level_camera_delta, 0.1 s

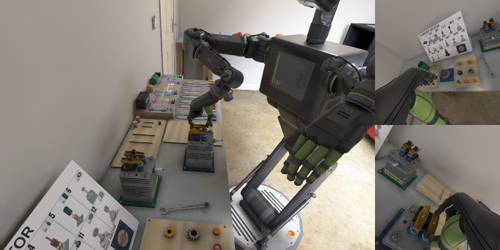R 56 481 716, -1 100 -1, -100 -1 7, 30, tips 15 14 124, 16 74 125, 6 45 63, -11 42 56, -22 42 51. L 260 313 328, 0 100 0, 90 0 43, 96, tips 15 12 123, 21 -106 124, 4 -106 125, -13 -107 122, -28 -104 102. Base. Camera 652, 1 56 83, 100 -2 0

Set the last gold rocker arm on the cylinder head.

R499503501500500500483t500514499i501492499m500499501r500501500l501499501 L500500500 B500500500
